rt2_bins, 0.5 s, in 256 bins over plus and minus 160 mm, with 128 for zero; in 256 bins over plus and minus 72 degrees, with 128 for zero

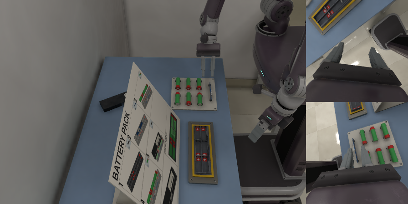R 355 18 89, 4 66 -75, 99 -14 -7, 26. L 225 359 124, 24 -9 -97, -75 -65 -12, 78. Camera 543 1000 896, 3 -71 -70, -100 -1 -4

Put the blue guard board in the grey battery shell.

0 121 140 110 129 124 132 185 140 180 127 181 147 77 43
